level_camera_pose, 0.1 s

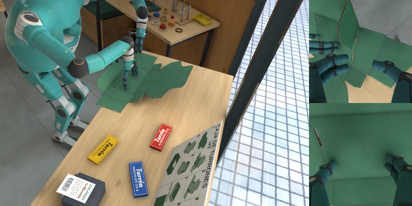R -44 940 1121, 11 99 -3, 35 -1 94, 111, tips 0 -64 146, 12 64 147, -12 63 146. L -6 892 1324, -1 87 -49, 15 48 86, 46, tips 0 32 130, 12 -31 131, -12 -31 131. Base. Camera 959, 7 70 71, 100 -10 0
R489735530511599497535499594111t500500500i500500500m500500500 L499723581499587451515548586046t500500500i500500500m500500500 B500500500

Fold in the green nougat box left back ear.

R488738530509599495534501594096t500503501i500492503 L509727582508587451537543582046i500499500m500499500
